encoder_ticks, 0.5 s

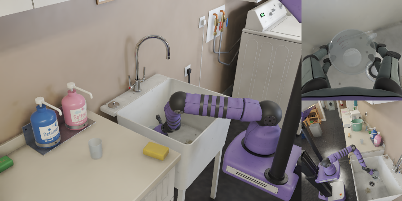R joints -29 83 -37 96 -5 -31 147, 693 -51 656, 69 -21 -70, -29 -96 0, 92, tips 19 -54 146, 18 54 147, -18 54 146, -18 -52 147. Torso joints 531. Camera -198 1158 1793, 52 -68 -51, -80 -60 0
1713,2997,1622,3144,1992,1698,3724,92,19,-54,146,18,54,147,-18,54,146,-18,-52,147,531

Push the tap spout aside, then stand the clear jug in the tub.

1708,2945,1621,3190,1973,1696,3715,117,19,-68,146,18,70,147,-18,68,147,-18,-68,147,531
